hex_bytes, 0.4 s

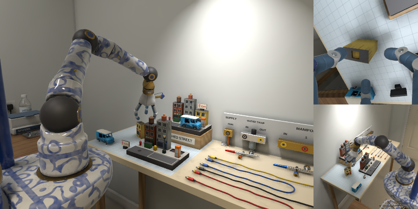R -60 272 1051, -11 94 33, -5 33 -94, 67, tips 0 -42 146, 36 21 146, -36 21 146. Base. Camera 1206, 0 19 98, 100 -1 0

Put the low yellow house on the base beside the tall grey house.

7D17AC94F8EC6BE80086E800800800800800800800800800800800800
